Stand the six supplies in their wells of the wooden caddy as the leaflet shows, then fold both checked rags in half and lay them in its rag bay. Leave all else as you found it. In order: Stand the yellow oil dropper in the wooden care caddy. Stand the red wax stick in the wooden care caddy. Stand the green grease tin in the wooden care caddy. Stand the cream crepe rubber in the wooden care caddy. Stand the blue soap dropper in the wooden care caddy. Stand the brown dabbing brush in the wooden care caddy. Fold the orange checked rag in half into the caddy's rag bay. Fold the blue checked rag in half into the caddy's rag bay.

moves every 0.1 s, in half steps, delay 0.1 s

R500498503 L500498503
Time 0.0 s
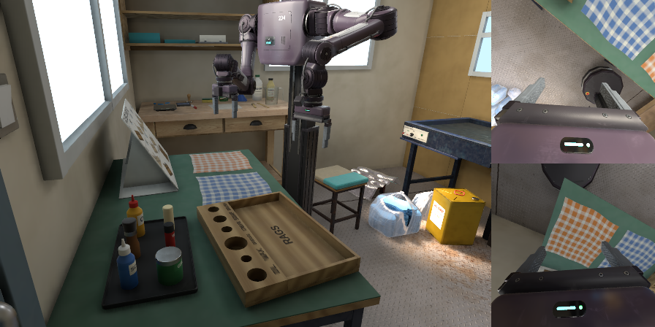C520 R482566585500600500570500429110e506542668 L559574508500600500430500571110e619477540

R497500503
R492500504499498504500
R482502503497494510500
R469504503494490516500
R459506502492486522500
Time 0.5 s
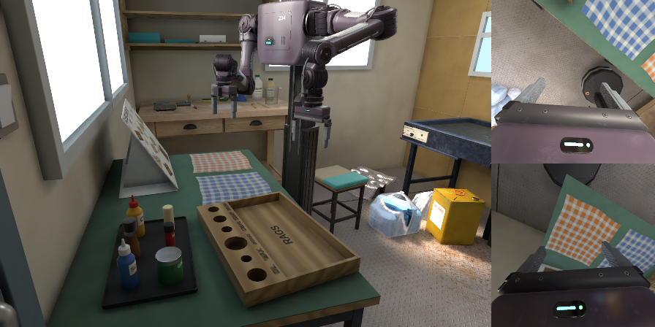C520 R480566585495600499572503431110e502543670 L559574507500600500430500571110e619477540

R451506503488482527500
R448504503488478529500e460500534
R446504502488472532500e455496538
R448504503490466533500e444492544
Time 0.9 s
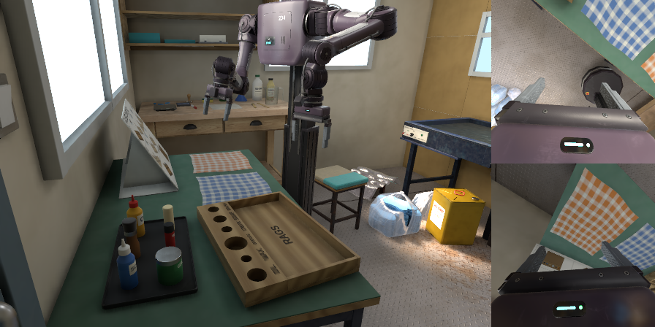C520 R469568585475596489580514442110e493543678 L559574508500600500430500571110e619477540

R455506507490462533500e439486553
R464508511493456530500
R474512518496452526500
R487520528500448521500e439468563
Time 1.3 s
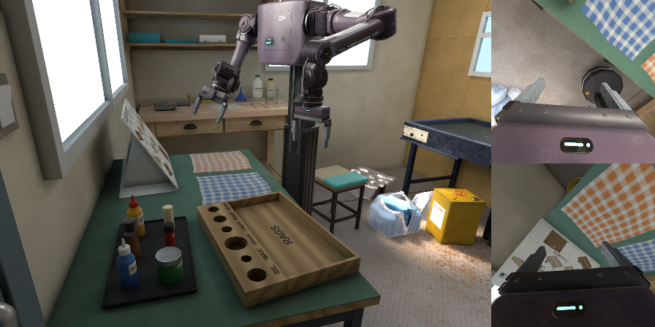C520 R459570586459587472589532468110e479538692 L559574508500600500430500571110e619477540

R498530543504446517500e440460565
R506538558509446511500e443454564
R514544573516448503500e450450562
R520546591521452497500e455444559
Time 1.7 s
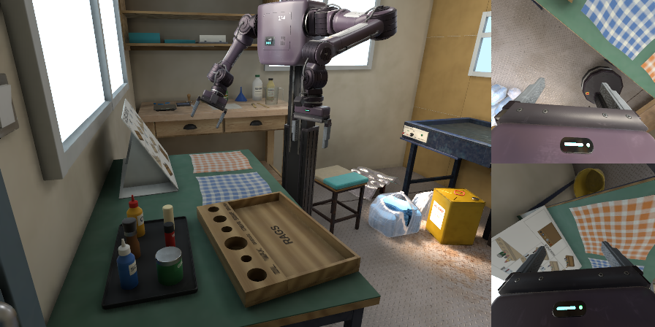C520 R459577596463584460590543507110e466528707 L559574508500600500430500571110e619477540

R522548607525456492500e461442556
R521546620529460491500e468442554
R522540629532466487500e473442548
R519530632531472485500e476442540
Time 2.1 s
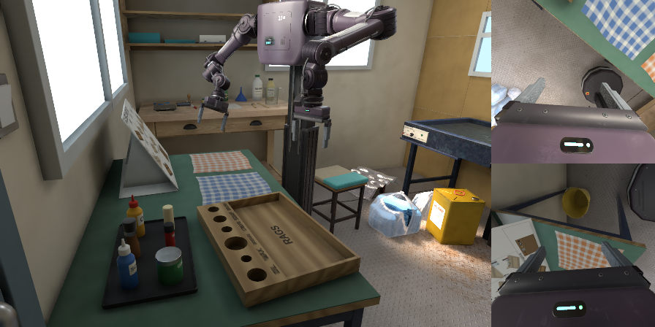C520 R464587620480593469584533544110e458514720 L559574508500600500430500571110e619477540

R518522628531476485500e480446536
R514514619530482486500e487454528
R511506604526488488500e491460523
R510502587522492490500e493468518
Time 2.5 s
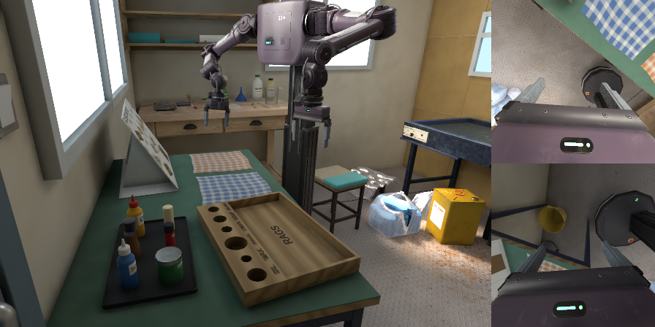C520 R468591647494599489577512562110e455502727 L559574508500600500430500571110e619477540

R508498567518494491500e495478512
R507498545512496495500e495486506
R503498524505498497500e497492500
hold
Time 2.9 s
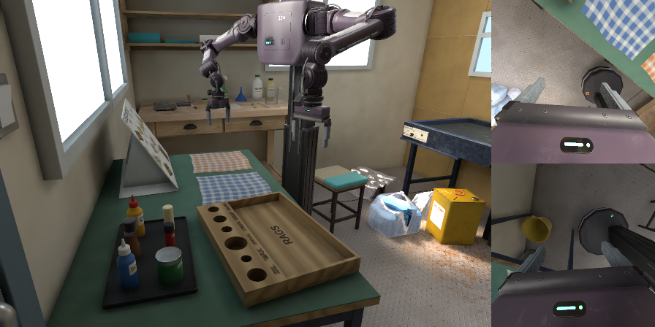C520 R469591660500600500575501566110e454497730 L559574508500600500430500571110e619477540

hold
L499494526500498500500
L497490550500496500500
L497488571500494500500
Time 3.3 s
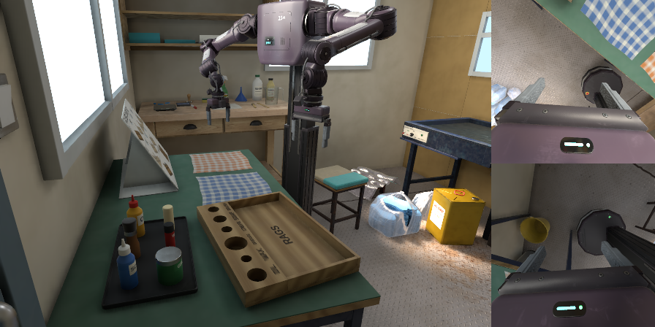C520 R469591660500600500575500566110e454497730 L559574511500600500429500570110e621477540

L496486585500494500500
L495486590500492500500
L493486591500492500500
L493488589500494500500
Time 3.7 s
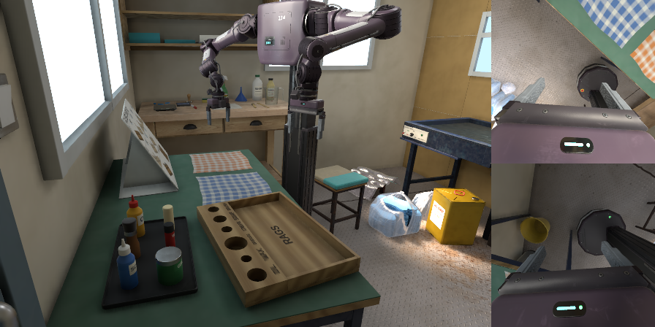C520 R469591661500600500575500566110e454497730 L558571529500600500425500566110e625476542

L494488581500494500500
L495490564500494500500
L498492546
L501496524
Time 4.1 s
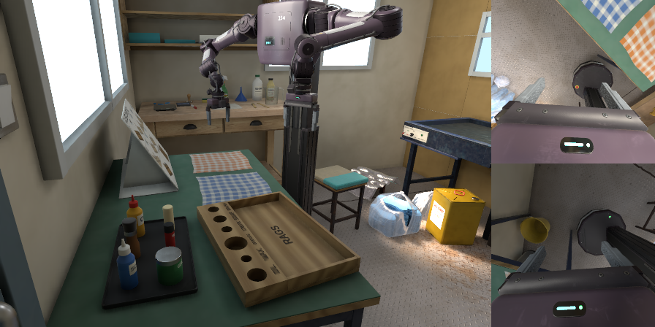C520 R469591661500600500575500566110e454498730 L556569545500600499422501563110e625477543

hold
R502500501
hold
hold
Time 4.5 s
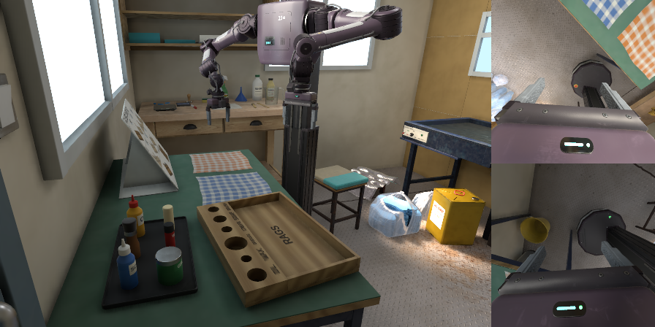C520 R469591660500600500575500566110e454498730 L556569547500600500422500563110e625477543

hold
L502498504
hold
hold
L502498501
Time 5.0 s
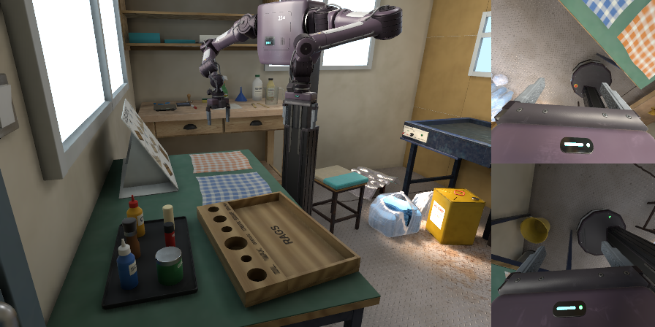C520 R469591661500600500575500566110e454498730 L556568547500600500422500563110e625477543

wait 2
B501503499
B504511495
B507522490
B511533485
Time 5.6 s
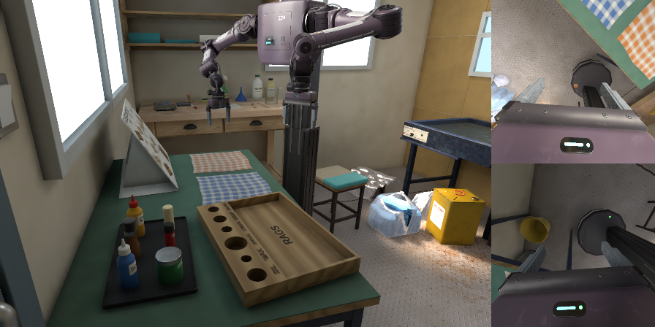C520 R471592659500600499576500565110e458498727 L556568544500600499423501564110e626477537

L508504491502498501500 B514542481
B517549477
B519554475
B520556475
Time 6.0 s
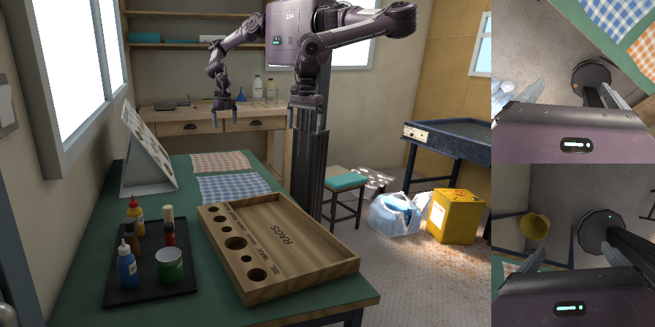C520 R481591643500600500580500560110e472498714 L558569523500600500427500569110e627477513

B519554475
B517550476
B515545479
B513537483
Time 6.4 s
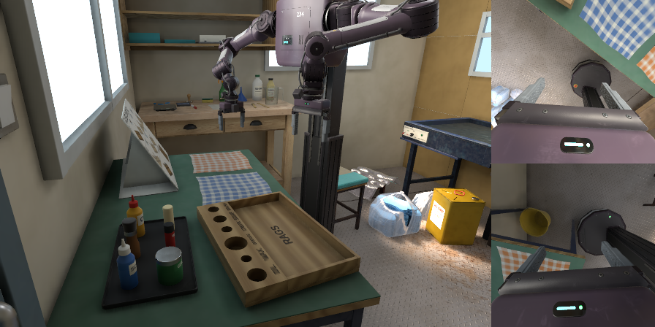C520 R490591628500600500584500554110e486497699 L558569502500600500432500574110e626477488

B510528487
B505517492
B502506497
B504504497
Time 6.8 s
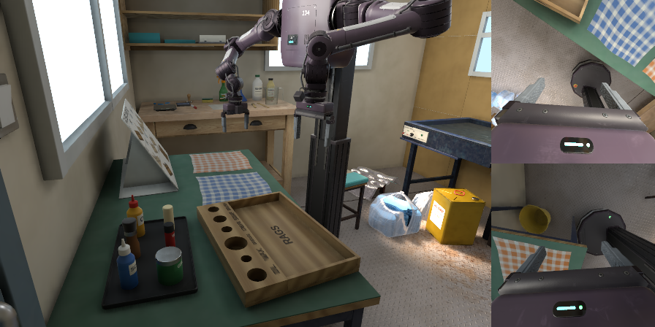C520 R493591621500600500586500552110e491497693 L558569494500600500434500575110e625477478

B510510493
B517518488
B524526485
B530532481
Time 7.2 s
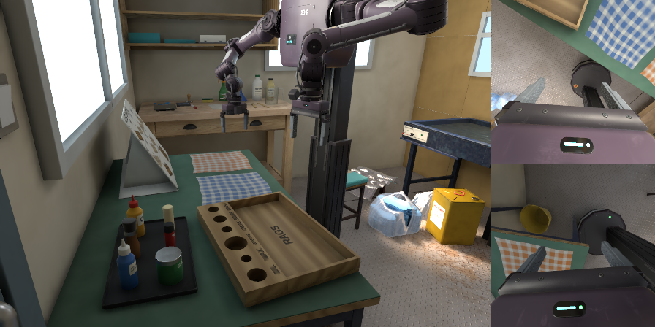C520 R491591617500600499587500549110e492498686 L552568487500600499437500578110e619477467

B535537478
B539541475
B542544472
B544546470
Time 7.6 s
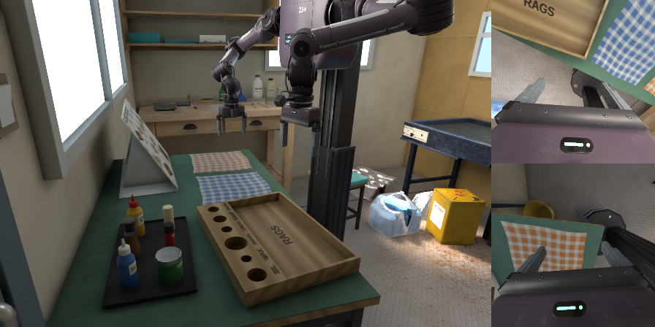C520 R488591598500600500591500542110e494498669 L539568465500600500443500582110e604477441

B546547469
B547548469
B546548470
B545547470
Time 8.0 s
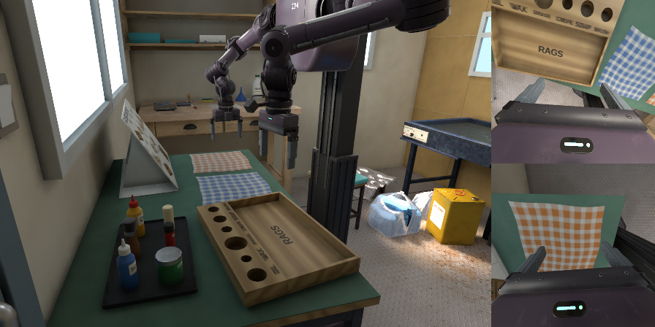C520 R482591579500600500594500533110e495498648 L520568441500600500451500587110e583477411

B543545471
B539541474
B535537477
B530532480
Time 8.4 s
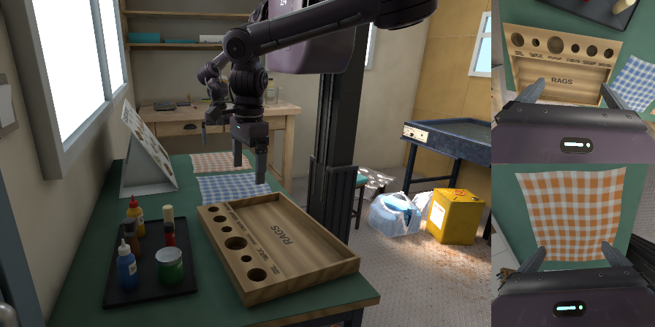C520 R476591562500600500597500525110e494497631 L502569421500600500458500591110e563477386

B525527483
B519520487
B512513492
B505506496
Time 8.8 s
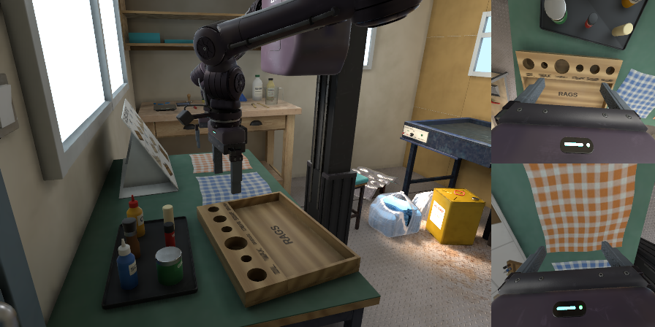C520 R472591553500600500598500521110e493497622 L492569412500600500462500593110e551477375

hold
hold
hold
hold
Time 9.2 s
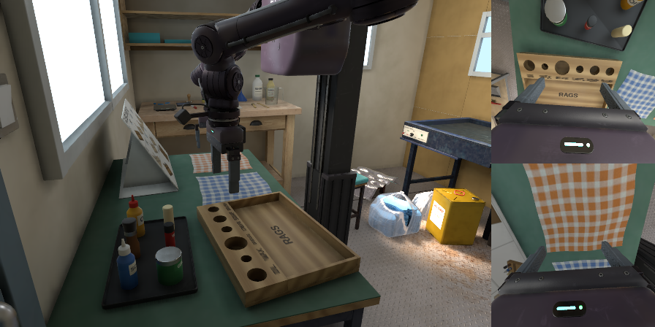C520 R472591554500600500598500521110e493497621 L493568413500600500462500593110e551477374

hold
hold
hold
hold
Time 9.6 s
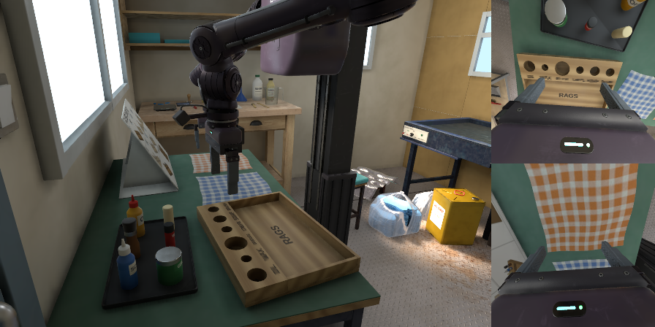C520 R472591553500600500598500521110e493498621 L492569412500600500462500593110e551477374

L475504511500500500460
L443510517500500500460
L418514522500500500460
L404516523
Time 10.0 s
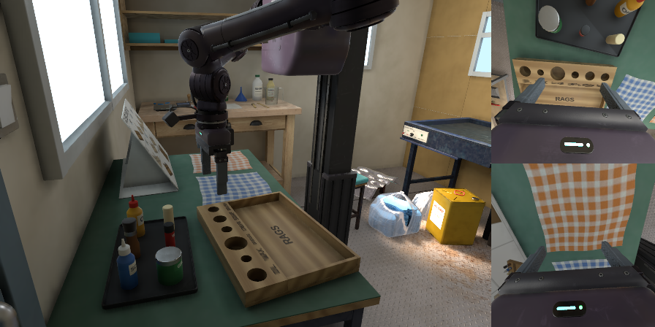C520 R472591554500600500598500521110e493498621 L481571415500600500462500593104e539480376

L400518528500500500460
L402518529
R504498501 L403516528e407514545
L404516526e409508551
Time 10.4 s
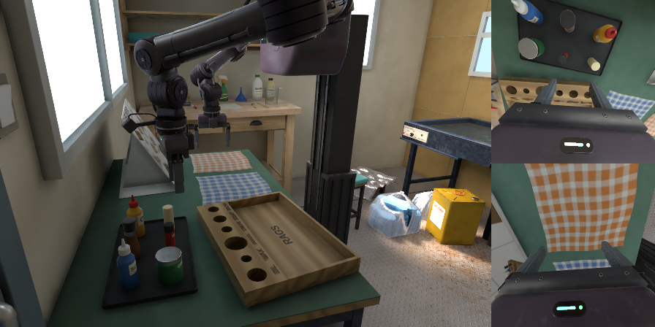C520 R472591554500600500598500521110e493497621 L459575421501600500462500593064e518484384

L401516527
L406516525
L425512520499498502500
L450508513
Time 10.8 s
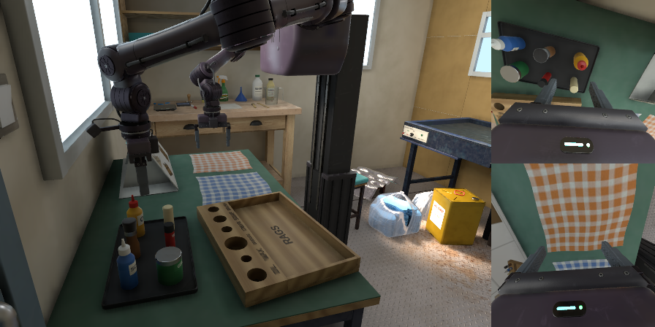C520 R472591554500600500598500521110e493498621 L438579426501600500462500592064e501486397

L478504505500500503500
L497500500
hold
hold
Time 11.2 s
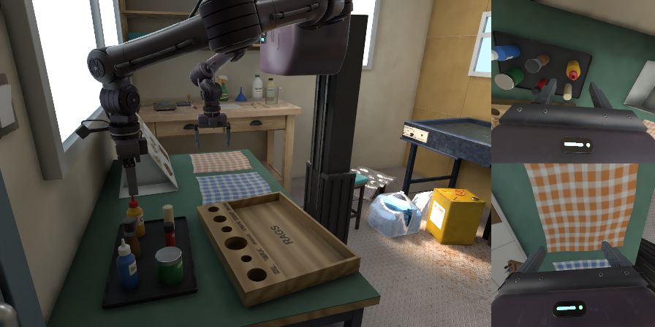C520 R472591554500600500598500521110e493497621 L435579427500600500462500592064e499487399

hold
hold
hold
hold
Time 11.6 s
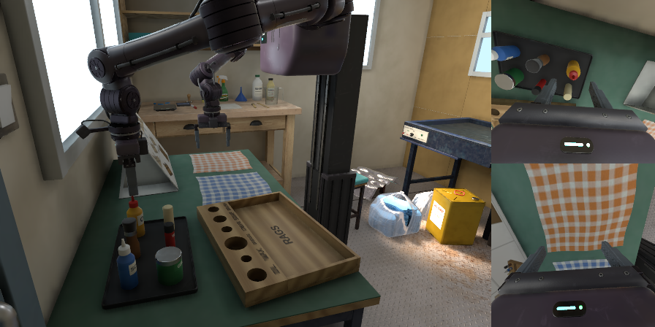C520 R472591554500600500598500521110e493497621 L435579427500600500462500592064e499487399

hold
L501520498
L500542497
L500554497
L497556497
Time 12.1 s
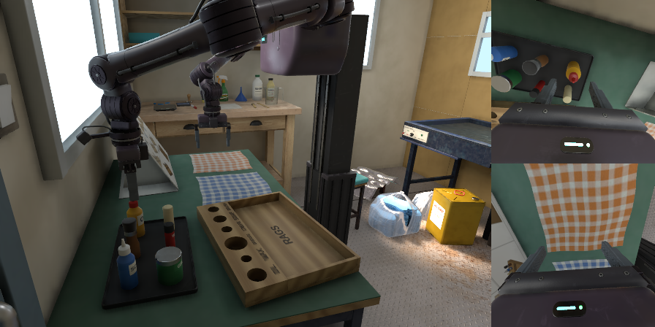C520 R472591554500600500598500521110e493497621 L434586427500600500462500592064e498491401

L498558499
L501556498500500500461
L501548498
L501536498e489512522
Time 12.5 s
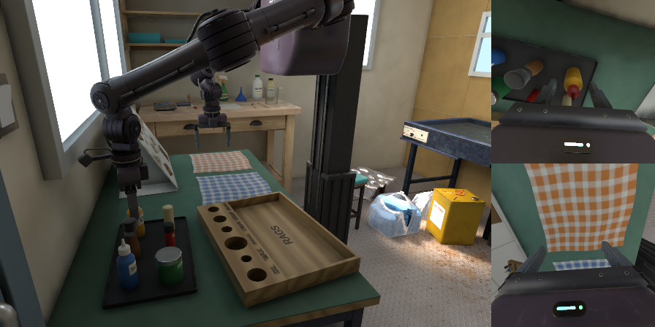C520 R472591554500600500598500521110e493497621 L434599426500600500462500592064e497497406

L503520500
hold
hold
hold
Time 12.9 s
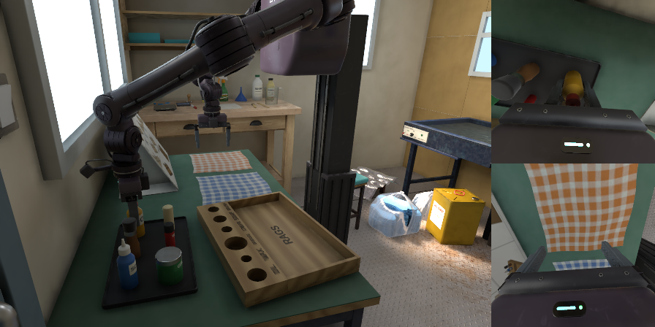C520 R472591554500600500598500521110e493497621 L433602426500600500462500592037e496497408

hold
L504470498
L504440498
L511414493
L524406487
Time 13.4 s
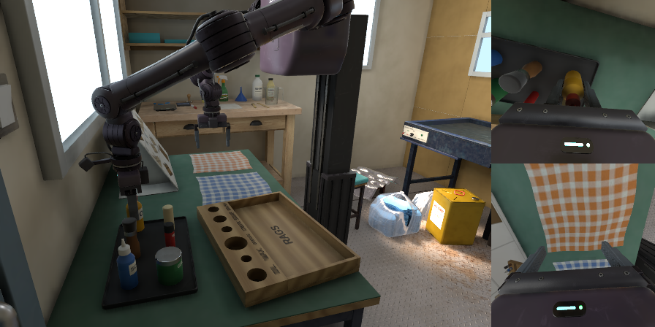C520 R472591554500600500598500521110e493497621 L434594426500600500462500592037e498492402

L547418469
L570442455
L585470446e566478441
L590490443e575482446
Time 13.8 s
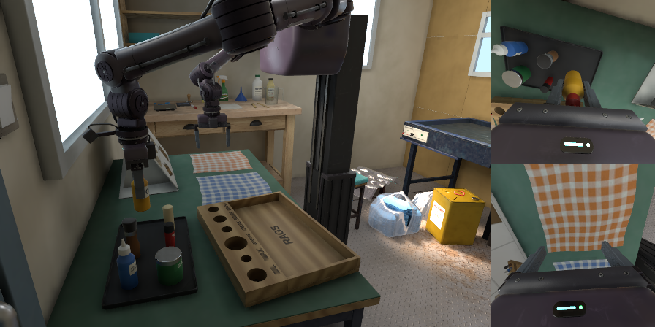C520 R472591554500600500598500521110e493497621 L445578419500600500462500592037e511485388

L590502443500500500500
L590504443
L589504444
L592504444
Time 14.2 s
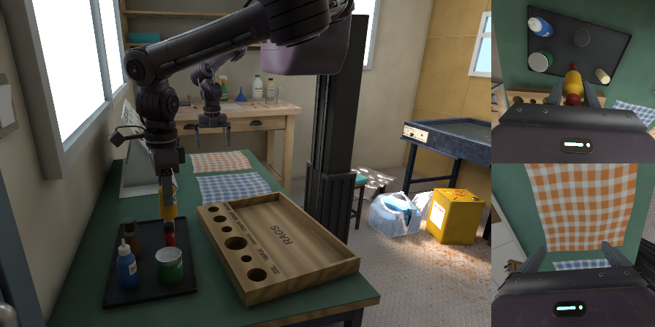C520 R472591554500600500598500521110e493497621 L465579406499600500462500592037e531483378

L589502444
L589502444
L590504443
L590504443
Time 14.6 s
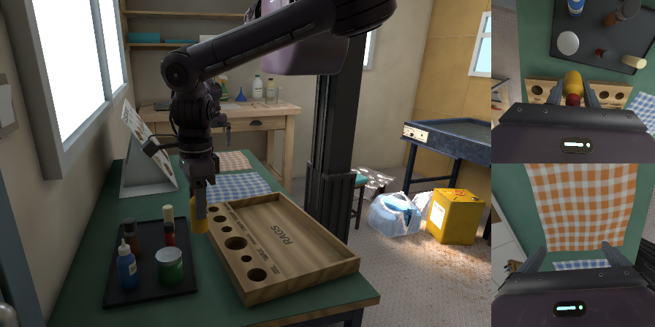C520 R472591554500600500598500521110e493497621 L484580393500600500462500592037e552479375

L589502444
L586506447
L576518454
L561532465
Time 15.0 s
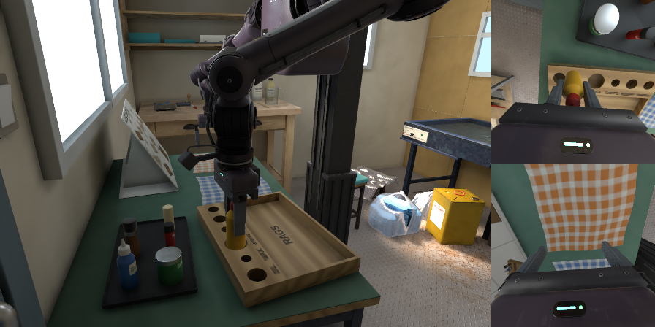C520 R472591554500600500598500521110e493498621 L504582381500600500462500592037e568473376

L535540480
L514540493
L503524500
hold
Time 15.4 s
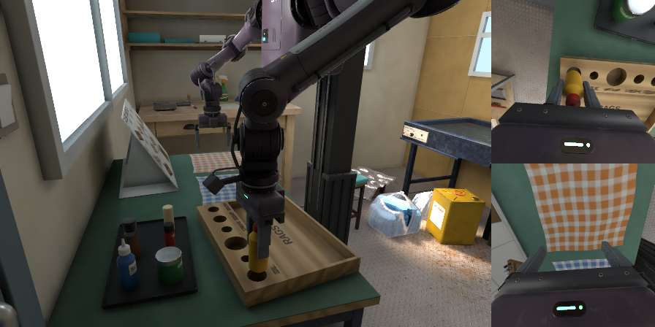C520 R472591553500600500598500521110e493498621 L510590377500600500462500592037e568474376

L503498503
hold
hold
hold
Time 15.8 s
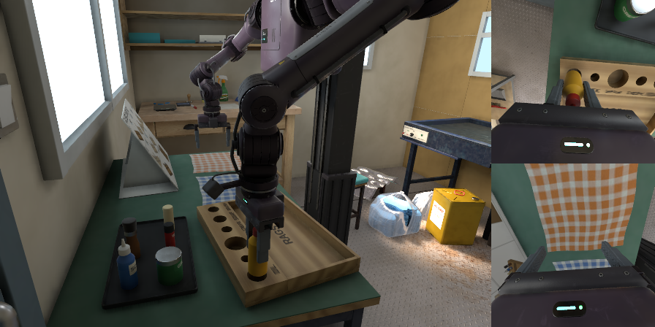C520 R472591554500600500598500521110e493498621 L510590377500600500462500592037e568474376

L500498503
hold
L502496504
hold
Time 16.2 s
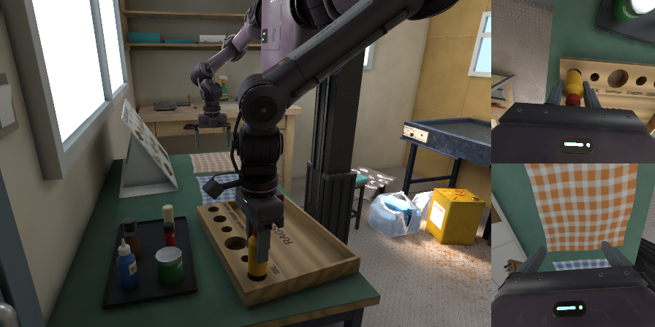C520 R472591553500600500598500521110e493498621 L510590377500600500462500592037e568474376

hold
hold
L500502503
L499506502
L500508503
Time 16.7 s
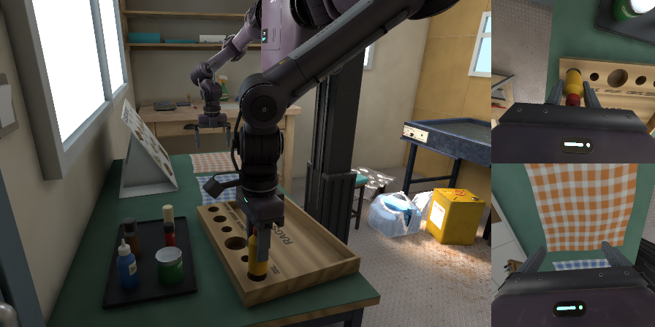C520 R472591554500600500598500521110e493498621 L510591378500600500462500592037e567474376

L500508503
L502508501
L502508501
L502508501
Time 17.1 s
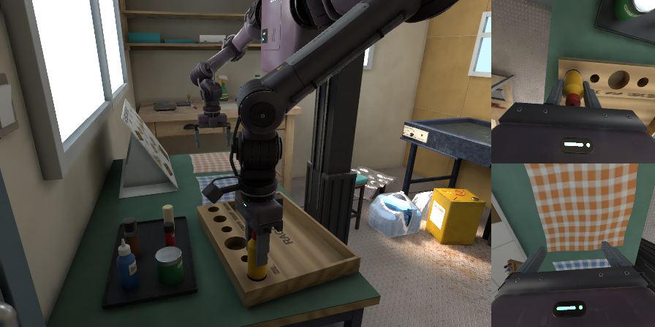C520 R472591554500600500598500521110e493498621 L510593377500600500462500592037e566475376

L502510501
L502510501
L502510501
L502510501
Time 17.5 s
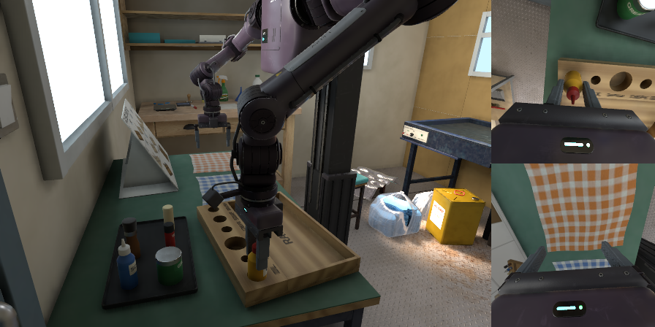C520 R472591554500600500598500521110e493498621 L510595377500600500462500592036e565476375

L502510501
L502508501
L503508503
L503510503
